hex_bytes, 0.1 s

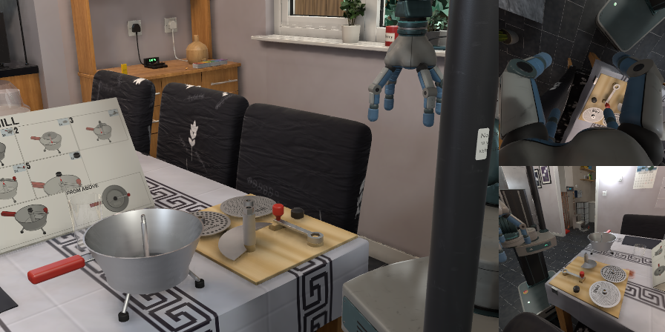R 331 277 1198, 0 100 0, -96 0 -27, 140, tips 0 -79 158, 80 0 158, 0 80 158, -80 0 158. Camera 550, -1 31 95, 100 3 0

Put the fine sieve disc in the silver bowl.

76290D8278028088373FE80081E8007E58007FF8007D87FF8288007FF
